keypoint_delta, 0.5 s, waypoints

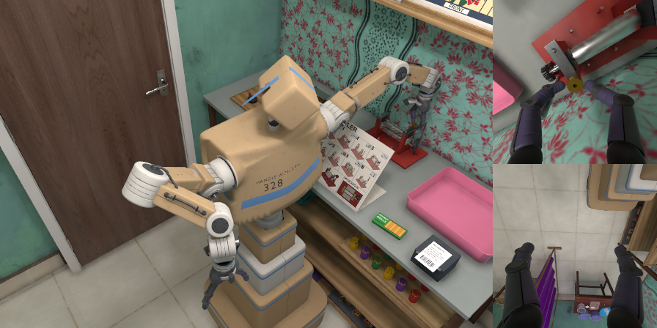R -77 1116 618, 0 100 0, 80 0 60, 126, tips 0 -74 146, 0 74 147. L 751 1180 1478, 0 100 -1, -12 1 99, 30, tips 0 24 146, 0 -23 146. Base. Camera 1345, -1 69 72, 100 2 0

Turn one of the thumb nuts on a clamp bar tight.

R500500500 L499501499496499495505499506t500496500i500503500 B500500500
